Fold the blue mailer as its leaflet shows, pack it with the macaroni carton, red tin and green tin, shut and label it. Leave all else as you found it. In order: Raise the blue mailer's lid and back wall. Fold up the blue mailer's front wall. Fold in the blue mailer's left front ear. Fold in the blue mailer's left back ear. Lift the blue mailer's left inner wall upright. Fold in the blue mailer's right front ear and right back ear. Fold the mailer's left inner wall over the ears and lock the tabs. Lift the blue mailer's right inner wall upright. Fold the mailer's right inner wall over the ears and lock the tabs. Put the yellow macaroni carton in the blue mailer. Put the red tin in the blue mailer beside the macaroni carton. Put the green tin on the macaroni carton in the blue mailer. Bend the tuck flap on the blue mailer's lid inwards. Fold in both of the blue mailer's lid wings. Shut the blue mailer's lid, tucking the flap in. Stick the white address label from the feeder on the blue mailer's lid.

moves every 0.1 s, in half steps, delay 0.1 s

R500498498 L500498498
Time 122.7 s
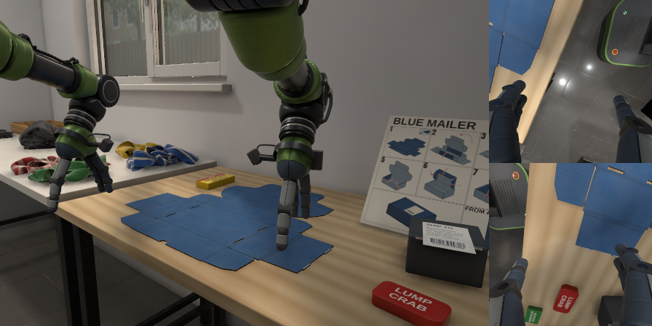C512 R520554391500600500532500595126t500425646i512574647m488574647e498466332 L410555429500600500468500405126t500575645i512426647m488426647e391466369

hold
hold
hold
hold
R498498498
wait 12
R500496500502502500500t500501500i500499500m500499500 L500498500502502500500
R503488518504514496500t500509500i500491500m500491500 L511492513510512498500
R506480538510526494500t500512500i500488500m500488500 L523486525518524499500
R508472552512536493500t500511499i500489499m500489499 L534480536524534499500
R509468558514540493500t500510499i500490499m500490499 L540476540526538499500
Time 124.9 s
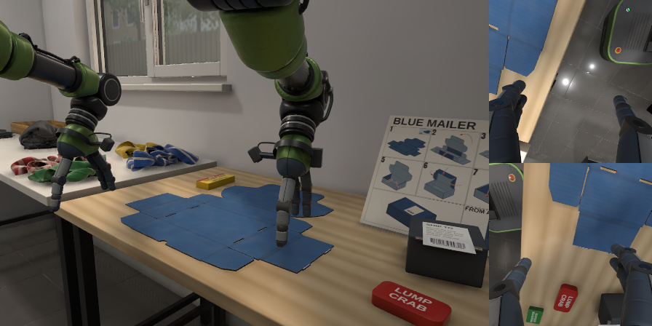C512 R521553394502600502538498592115t500433646i512565647m488565647e499466333 L411554431500600504463504407126t500575645i512426647m488426647e392467368

R509464556512542493500t500511500i500489500m500489500 L542472540526540499500
R507462556512542495500t500512500i500488500m500488500 L544468538526540499500
R506460554510542496500t500512500i500488499m500488499 L544466536526540501500
R506460552510544496500t500512495i500488494m500488494 L545464532526540501500
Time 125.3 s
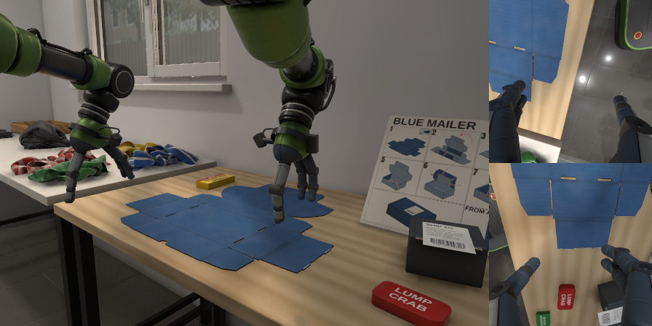C512 R523548404507599508558489581088t500447646i512552647m488552647e500464336 L418550438503598518443517419126t500575645i512426647m488426647e394468365

R504460550508544498500t500512490i500487489m500487489 L545460530526540501500
R502458548508544500500t500513485i500487486m500487486 L547458528526540503500
R500454546508544502500t500506498i500498500m500498500 L549454526526540503500
R498454544508544504500t500513496i500492498m500492498 L549454524526540505500
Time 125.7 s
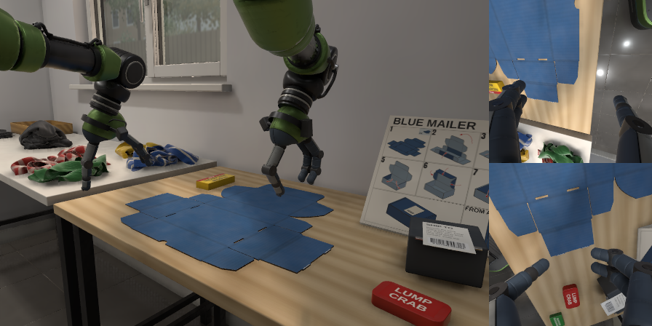C512 R523542412510599511574485565059t500461639i512537639m488537639e501461339 L425544443507595529428526435126t500575645i512426647m488426647e396469362

R498454544506544506500t500502497i500500499m500500499 L549452520526540505500
R496452542504542506500t500510494i500491495m500491495 L549448518526540505500
R494452542504542508500t500516491i500487494m500487494 L551446516524538507500
R492450540504542510500t500499497i500500496m500500496 L549444514524538509500
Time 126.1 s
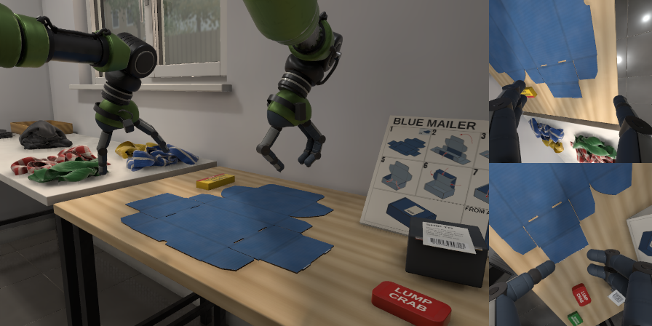C512 R523534421511599511590486541042t500471632i512530634m488530634e503459342 L434536449514590542413531461126t500575645i512426647m488426647e398470358

R488448540501542512500t500491500i500506498m500506498 L550442510524538509500
R488448538501542514500i500508500m500508500 L550438506526540509500
R484446535499542514500 L550436504526540511500
R484444533499542516500 L550434502526538511500
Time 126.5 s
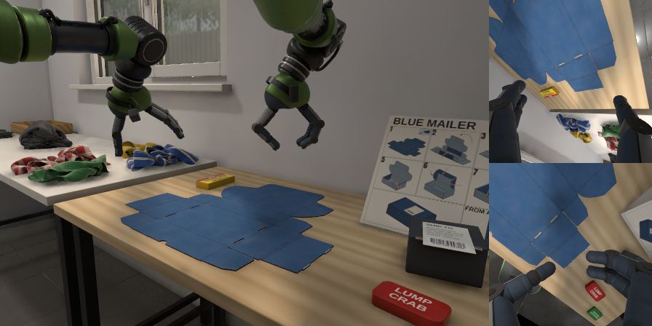C512 R522527427508599510597490521040t500472629i512528630m488528630e504457345 L442528451519585549407531482126t500575645i512426647m488426647e399471355

R481442531497540518500 L548432498525538513500
R480440533497540520500 L548430494525536513500
R478438533497538522500 L548428492525536515500
R477438531495538524500 L546426490527536515500
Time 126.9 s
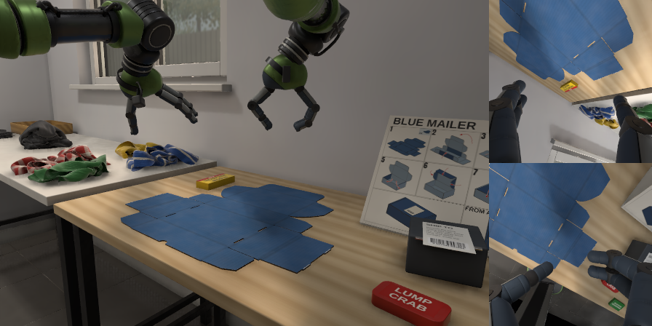C512 R519517433500600508600501495045t500468629i512530631m488530631e505454348 L452515452525579556403523511126t500575645i512426647m488426647e399472351

R475434529495536524500 L545424486527536517500
R475436527495534524500 L541428484525532517500
R479454517495524518500 L527448487519522513500
R488474509 L514470493
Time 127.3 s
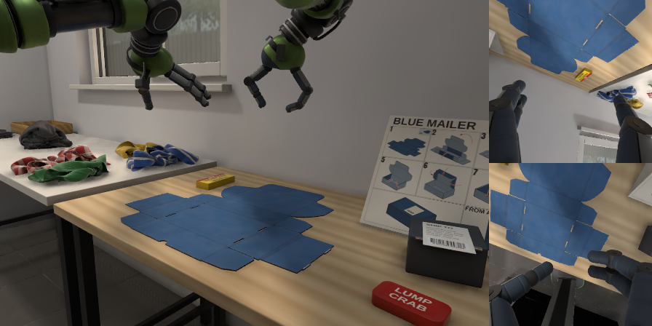C512 R515506439488599506595513473045t500468629i512530631m488530631e506452350 L459503450530573562406511533126t500575645i512426647m488426647e400473348

hold
hold
hold
hold
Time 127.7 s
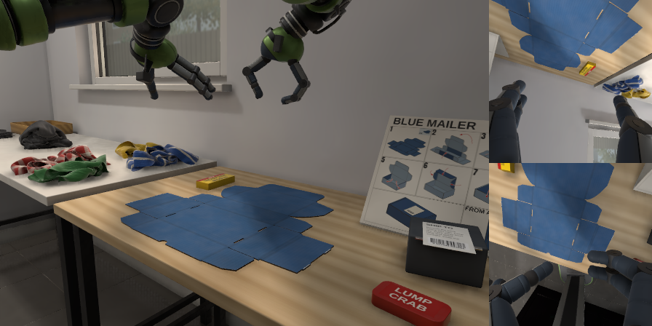C512 R513503440483598505593517468045t500468629i512530631m488530631e507451351 L462499449531570564408506538126t500575645i512426647m488426647e400473347

hold
R498498496
R496496494 L496498496
hold
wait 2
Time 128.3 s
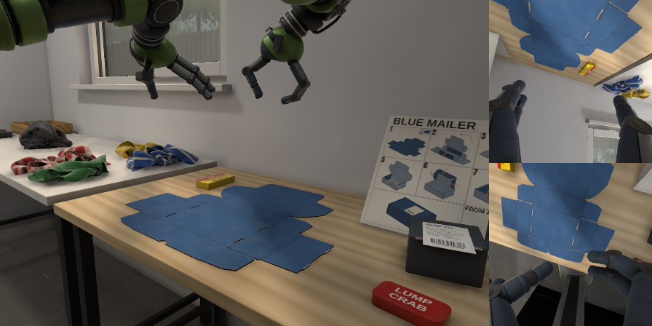C512 R513503440483598505593517468045t500468629i512530631m488530631e507451350 L461499449531570564408506538126t500575645i512426647m488426647e400473346

R498498498 L498498498
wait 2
B502501498
B508505494
B516511487
B525518480
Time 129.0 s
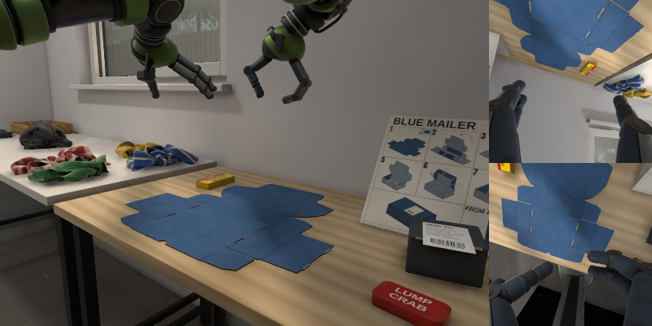C512 R514503440483598505593517467045t500468629i512530631m488530631e507451351 L462499449531570564408506538126t500575645i512426647m488426647e400473348

B533523473
B541527467
B546530462
B550533459
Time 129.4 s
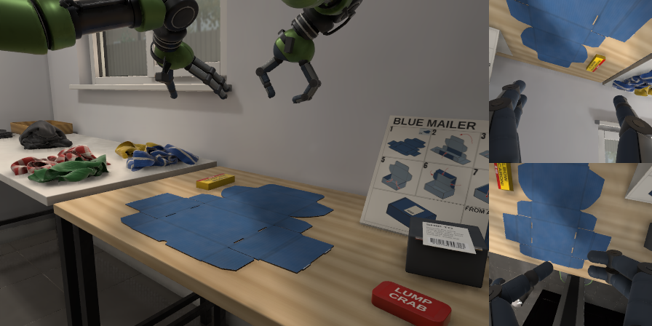C512 R521503448484598507590517461045t500468629i512530631m488530631e507451360 L470499462536570561411506545126t500575645i512426647m488426647e400473364

B553534457
B554535456
B554534457
B552534458
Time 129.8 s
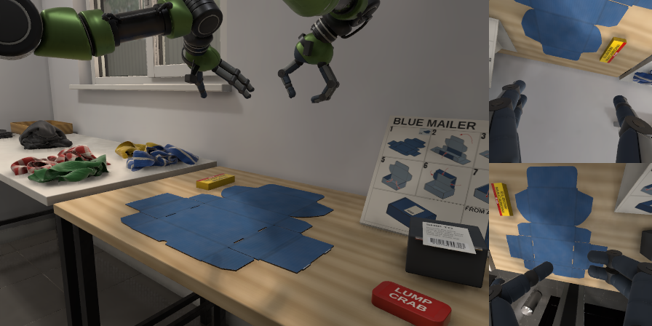C512 R534503460485598508585517450045t500468629i512530631m488530631e510451374 L485499480543570557417506555126t500575645i512426647m488426647e404473391

B548531461
B543529465
B537524470
B529520475
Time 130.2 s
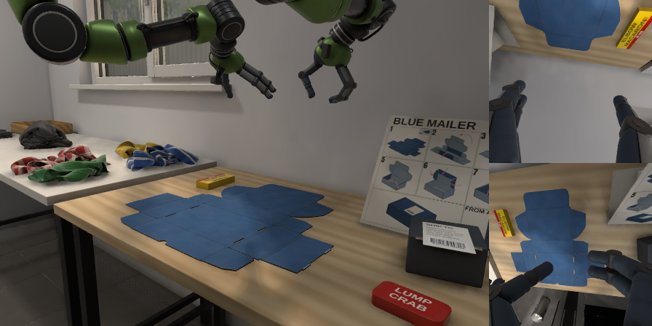C512 R547504471486599510579517441045t500468629i512530631m488530631e513451387 L500499496549571551424506564126t500575645i512426647m488426647e410473416

B521514482
B512509490
hold
hold
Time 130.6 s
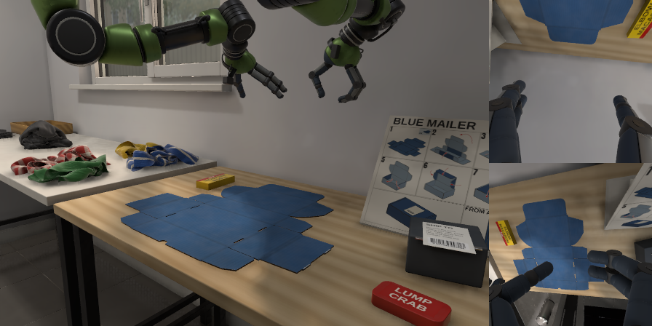C512 R554503475486599511575517436045t500468629i512530631m488530631e515452393 L509499502552570548427506569126t500575645i512426647m488426647e414473428

hold
hold
hold
hold
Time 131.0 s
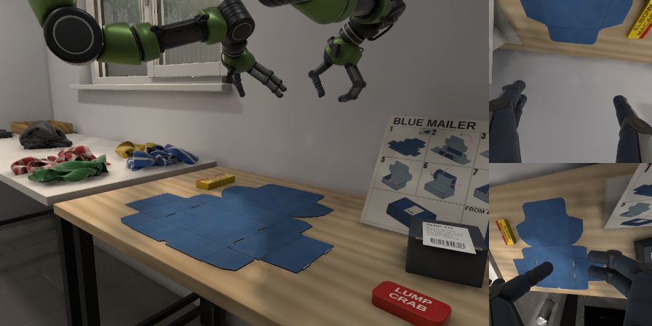C512 R554503473486598511575517437045t500468629i512530631m488530631e515452393 L508499501552570549427506569126t500575645i512426647m488426647e414473428

hold
hold
hold
hold
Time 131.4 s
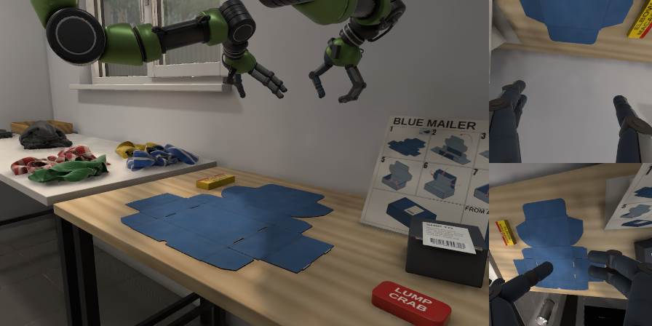C512 R554503474486598511575517437045t500468629i512530631m488530631e516451393 L509499502552570548427506568126t500575645i512426647m488426647e414473428

hold
hold
hold
R498500500 L498500500
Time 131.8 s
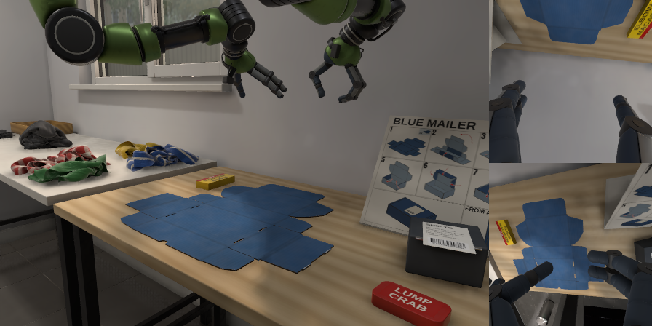C512 R554503474486598511575517437045t500468629i512530631m488530631e516451393 L509499501552570549427506569126t500575645i512426647m488426647e414473428

R496504498e502502502 L498506498e502506502
R496514498e502512502 L496514498e502516502
R496526498e502526502 L496526498e504528502
R498538498e504536504 L498536500e504540502
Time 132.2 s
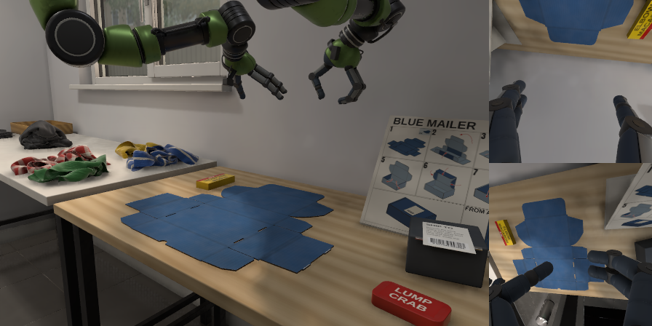C512 R554505474486598511575517437045t500468629i512530631m488530631e515452393 L509501501552570549427506569126t500575645i512426647m488426647e414474428

R498548500e504544504 L498548500e504548502
R498558500e504548504 L498558500e502552502
R498564500e504550504 L498566498e502554500
R498564498e502550502 L498564498e502554500
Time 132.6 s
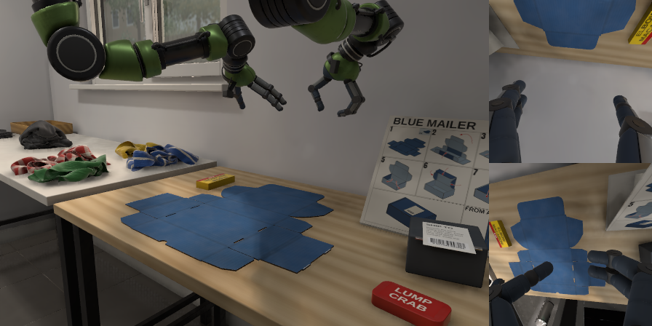C512 R554513474486598511575517437045t500468629i512530631m488530631e516459393 L509509502552570549427506568126t500575645i512426647m488426647e414481428

R498558498e502550502 L498558498e502554502
R498554498e502550502 L498554500e502554502
R498548498e502550502 L498550500e504554502
R498550498e502550502 L498552500e504554502
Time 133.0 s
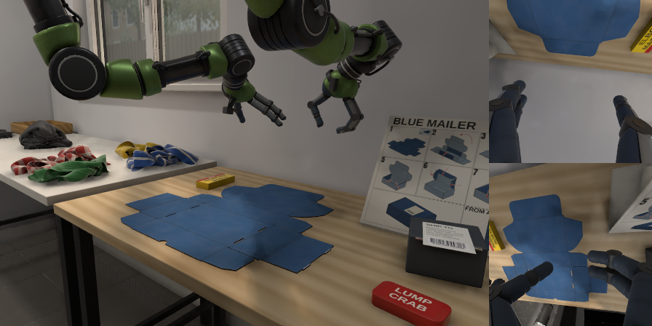C512 R554524474486598511575517437045t500468629i512530631m488530631e516469393 L509519501552570549427506569126t500575645i512426647m488426647e414491428

R498552498e502550504 L498552498e504554502
R496552498e502550504 L498552498e502554502
R496550500e502550504 L498550498e502552502
R496550500e502550504 L496552500e502552502
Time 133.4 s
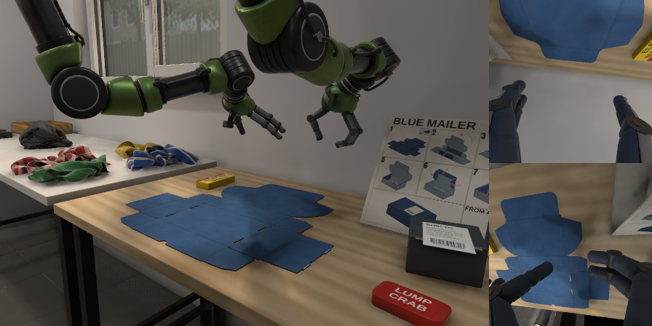C512 R554532474486598511575517437045t500468629i512530631m488530631e516478393 L509527501552570549427506569126t500575645i512426647m488426647e414500428

R498550500e504550504 L496550500e502552502
R498554498e504550504 L498554500e502554502
R498554498e504550502 L498554498e504554502
R498552498e502550502 L498552498e504552502
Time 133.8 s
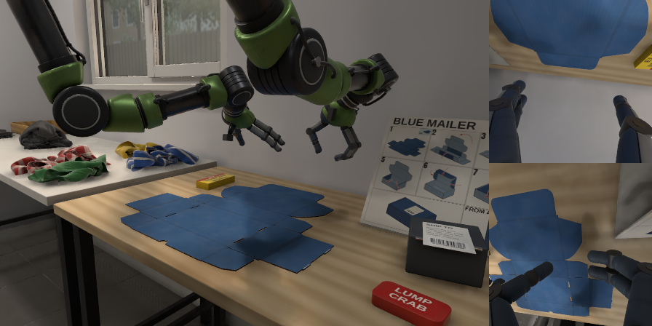C512 R554541474486598511575517437045t500468629i512530631m488530631e516487393 L509537502552570549427506569126t500575645i512426647m488426647e414509428

R498550498e502550502 L498552498e504552502
R498550498e502550504 L498550500e504552502
R498550498e502550504 L498550500e504552502
R498552500e504550504 L498552500e504552502
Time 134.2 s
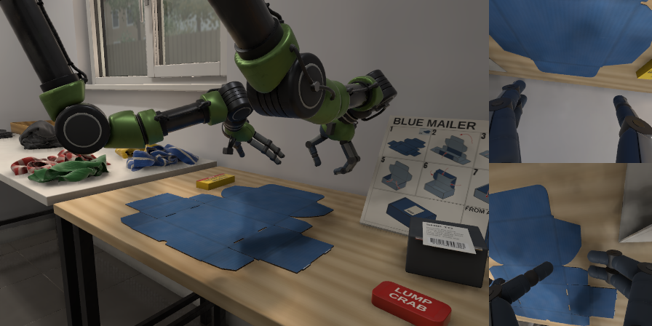C512 R554550474486598511575517437045t500468629i512530631m488530631e516496393 L509546501552570549427506568126t500575645i512426647m488426647e414518428

R498552500e504550504 L498552500e502554502
R498552500e502552504 L498554498e502554502
R498552500e502552502 L498552498e502554502
R498550498e502552502 L498550498e504554502
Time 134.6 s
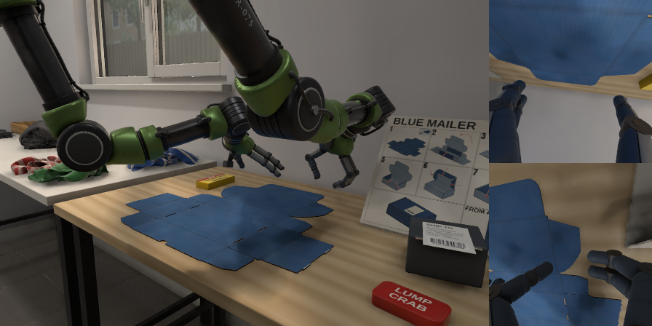C512 R554559474486598511575517437045t500468629i512530631m488530631e516505393 L509555501552570549427506569126t500575645i512426647m488426647e414527428

R498546498e502552502 L498546500e504554502
R498538498e502548502 L498538500e504550502
R498526498e502534502 L498526500e504536502
R496514500e502518502 L498514500e504520502
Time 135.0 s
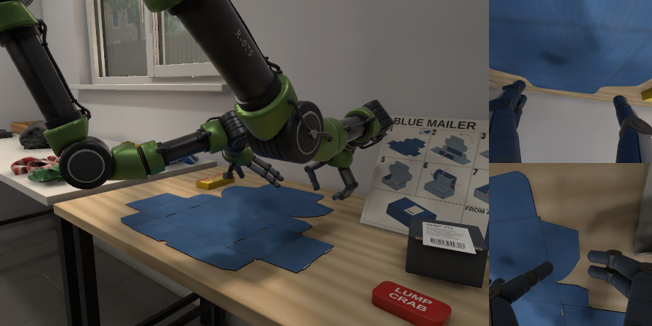C512 R554567474486598511575517437045t500468629i512530631m488530631e516514393 L509563501552570549427506568126t500575645i512426647m488426647e414536428

hold
hold
R498500498 L498500498
hold
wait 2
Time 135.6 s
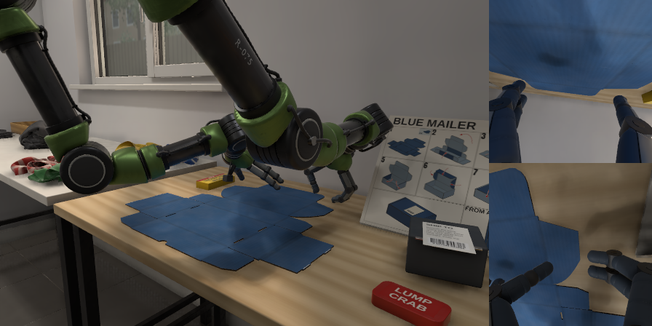C512 R554568474486598511575517437045t500468629i512530631m488530631e516516393 L509564501552570549427506568126t500575645i512426647m488426647e414538428

R498512502 L500536504
R500524506 L500566508
R500536508500498500500 L498572508
R500536510 L498552506
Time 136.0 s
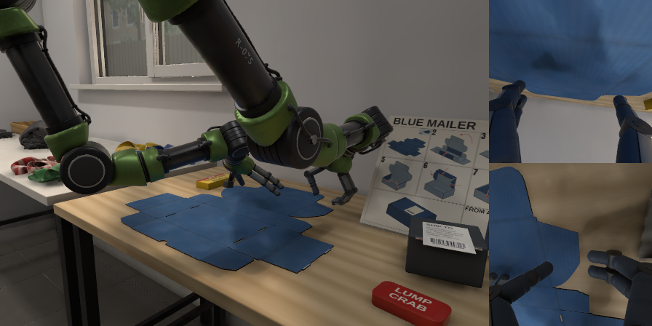C512 R554570474486598511575517437045t500468629i512530631m488530631e516516393 L509568502552570549427506569126t500575645i512426647m488426647e414538428

R498528506 L498530502
R498514502502500498500 L498520500
L496514498
L496514498
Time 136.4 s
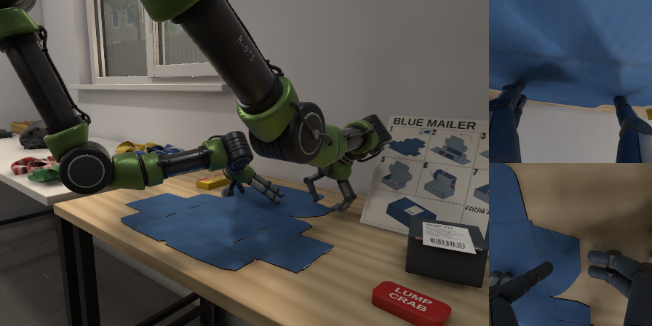C512 R554575476486598511576517437045t500468629i512530631m488530631e517514395 L509575503552570549427505569126t500576645i512426647m488426647e414538428

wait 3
Lt500499501
R500498502
R500498504 Lt500498501
hold
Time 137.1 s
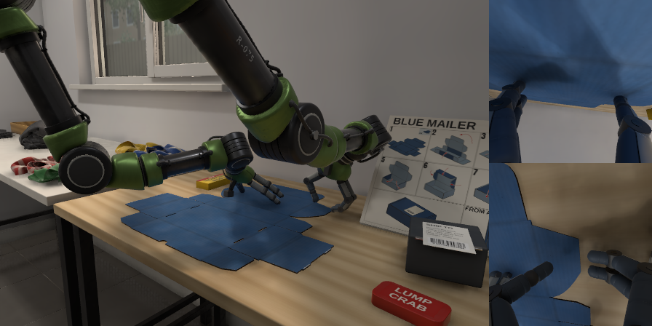C512 R554575476487598511576517437045t500468629i512530631m488530631e517515395 L509575503552570550427505569126t500576646i512426647m488426647e414538428

hold
hold
R496504498508500508500 L496520498
R494508494515500519500 L496524498t500498500
R492512492521500525500 L496526498
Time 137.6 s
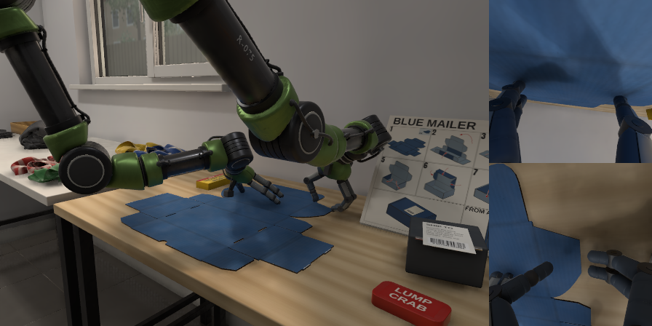C512 R554575476486598512576518437045t500468629i512530631m488530631e517514395 L509575503552570550427505568126t500576646i512426646m488426647e414538428

R492512492521500527500
R490510500515500519500 Li500501501
R486506505
R483502511 Lt500497502
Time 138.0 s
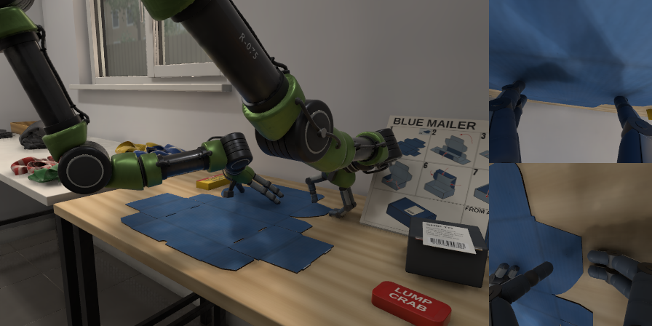C512 R553577475473593523572536440045t500468629i512530631m488530631e520513393 L509575503552569550428505569126t500576645i512426646m488426647e414538428

R481504513i500501500m500501500 L496526498496498502500
R481504513 Li500501500
R483504513
R486502509
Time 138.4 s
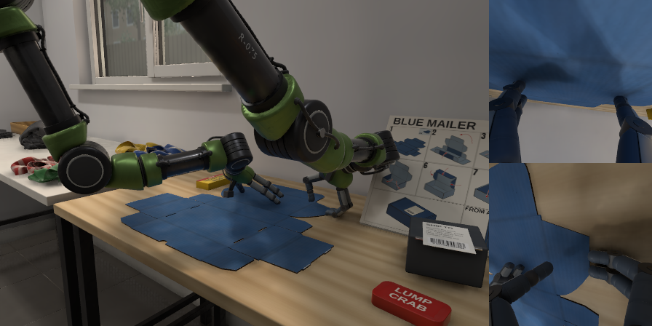C512 R550577477472593524572537441046t500468629i512532630m488532630e519514393 L509575503552569550427505569126t500576645i512426647m488426647e414538428

R488502507m500498501 Lt500496502
R490500506i500497501
R492498506i500496500m500495500 Lt500495502
R492494506i500494500m500494500
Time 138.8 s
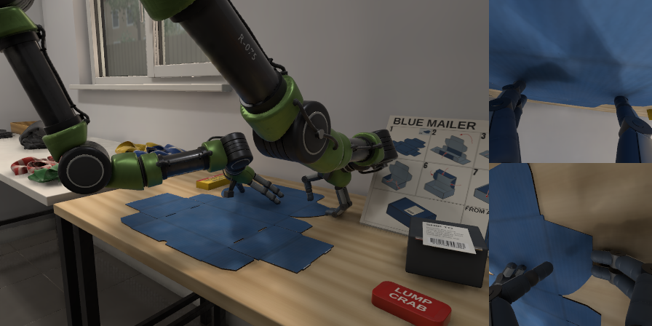C512 R550576477472593524572537441050t500468629i512535631m488535631e519514393 L509575503552569550427505569126t500576645i512426647m488426647e414538428

R492492506m500493500 Lt500495502
R490488506i500492499m500492499 Lt500495502
R490484508m500491498
R488482507i500490498m500490498 Lt500494502
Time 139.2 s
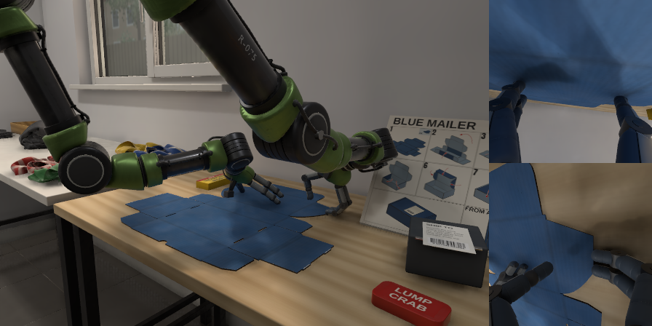C512 R550575477472593524572537441050t500468629i512536632m488536632e518514393 L509575503552569550427505569126t500576645i512426646m488426647e414538428

R488480509m500489498
R485478511i500489497
R483478513i500488497m500488497
R479478515i500488497m500488497
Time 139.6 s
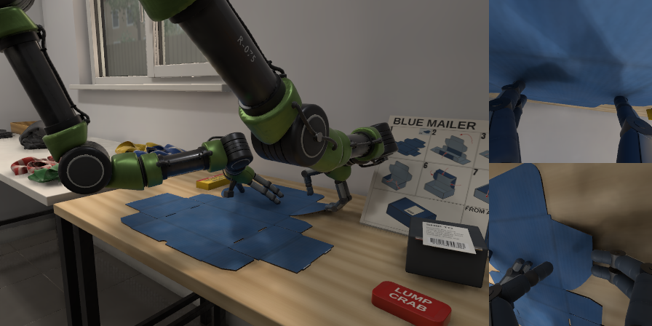C512 R550572477472593524571537440049t500468629i512535632m488535632e518515393 L509575503552569550427505569126t500576645i512426646m488426647e414538428

R477478517i500488497m500488497 Lt500493503
R475482517m500488497 Li500502501
R475486519i500490498
R477494517m500492499
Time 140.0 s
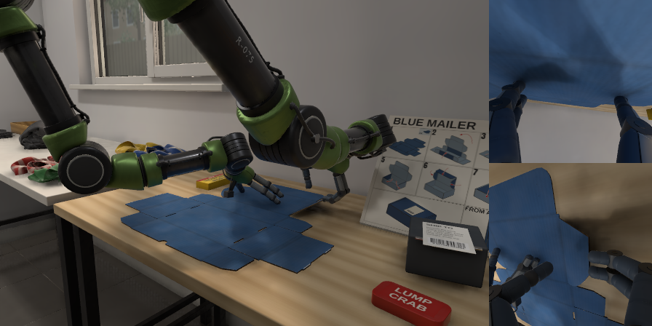C512 R548567479472593524572536440044t500468629i512529629m488530629e517516393 L509575503552569550427505569126t500576645i512426646m488426647e414538428

R481500513i500495501m500495501
R486506509i500498503m500498503 Lt500493503
R490508506i500501504m500500504
R504502494i500503505m500503505 Lt500493503
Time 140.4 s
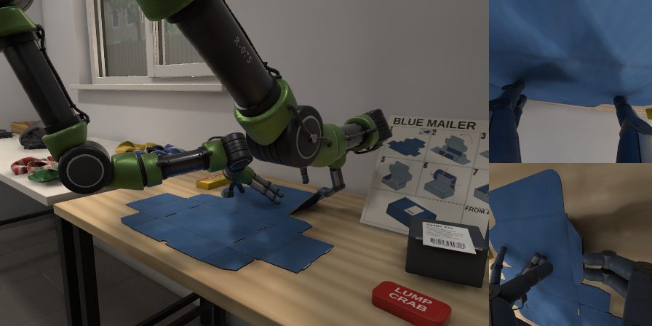C512 R546565480472593524572537441038t500468629i512523627m488523626e516516394 L509575503552569550427505568126t500576645i512425646m488426647e414538428

R519500481i500505505m500504505
R531516473i500506504m500505504
R533534471i500505501m500504501 Lt500493503i500503502
R525552477i500503499m500504499 Li500504502
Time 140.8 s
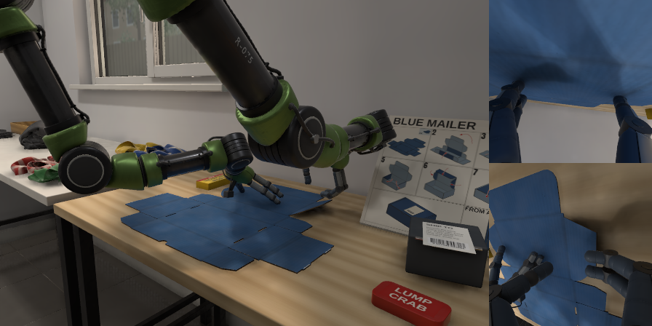C512 R549565478471593524572537441042t500468629i512528632m488527632e517516393 L509575503552569551427505568126t500575646i512425646m488426647e414538428

R515560487 L496526498
R504544496i500501499 Lt500494502i500505502
hold
hold
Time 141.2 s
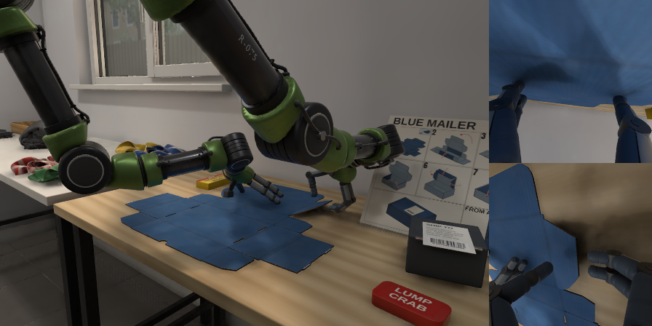C512 R552574475471593524571537441045t500468629i512531631m488531631e520514392 L509575503552569550427505568126t500575646i512425646m488426647e414538428

R500502500
Li500505502
Li500506502
L492508492
L485478481
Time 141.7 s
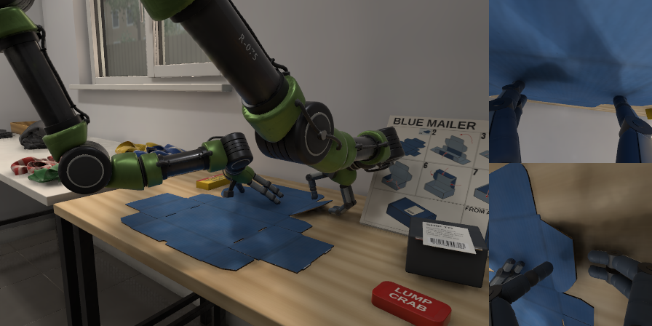C512 R552574475471593524572537441046t500468629i512531631m488531631e520514392 L509575503552569550427505568126t500575645i512425646m488426647e414538428

L466464458
L443462429i500504501
L422474404t500503499i500498499
L411488394t500505498i500496499
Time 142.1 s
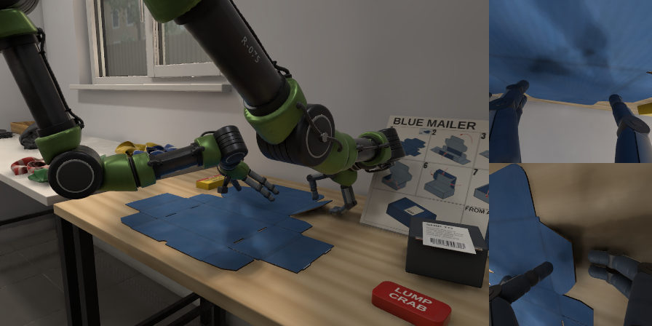C512 R553575475471593524571537441046t500468629i512531631m488531631e520515392 L503571496551570549427506568124t500569648i512431648m488426647e409540425

L409494392t500505498i500496499
L411496392
L413498392
L413498392
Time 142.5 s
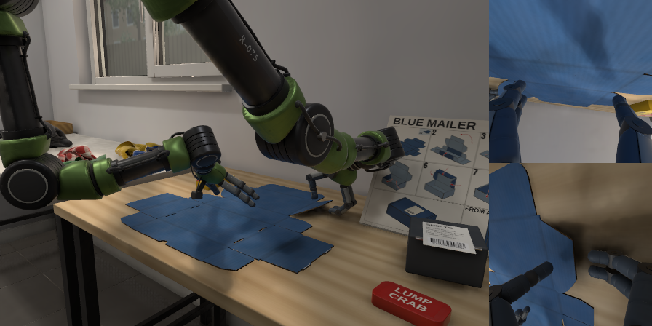C512 R552575475471593524571537441046t500468629i512531631m488531631e520514392 L489569478552570549427506568126t500574646i512426647m488426647e392543417

L411498392
L409496392t500501500
L415506398
L426524411
